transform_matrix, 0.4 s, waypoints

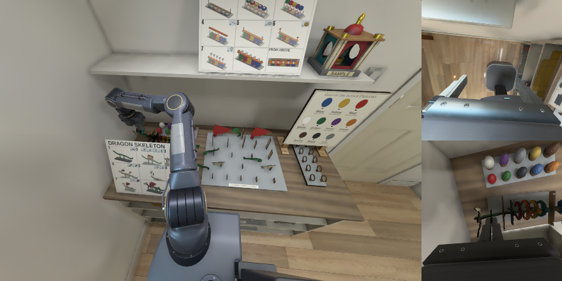R 421 -627 192, -2 -18 -98, -99 11 0, 3. L 409 175 323, 0 0 -100, 0 -100 0, 110. Base. Head -86 49. Camera -22 -79 761, 5 -65 -76, -100 -7 0
right matrix: -0.110 -0.994 -0.017 0.421 -0.978 0.112 -0.175 -0.627 0.176 -0.003 -0.984 0.192; gripper: 0.003
left matrix: 1.000 0.000 -0.002 0.409 0.000 -1.000 0.001 0.175 -0.002 -0.001 -1.000 0.323; gripper: 0.110
base: 0.000 0.000 0.000
head: -1.499 0.864

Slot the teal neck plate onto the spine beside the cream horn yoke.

right matrix: -0.110 -0.994 -0.017 0.421 -0.978 0.112 -0.175 -0.627 0.176 -0.002 -0.984 0.177; gripper: 0.000
left matrix: 1.000 0.000 -0.001 0.409 0.000 -1.000 0.000 0.176 -0.001 0.000 -1.000 0.323
head: -1.497 0.863
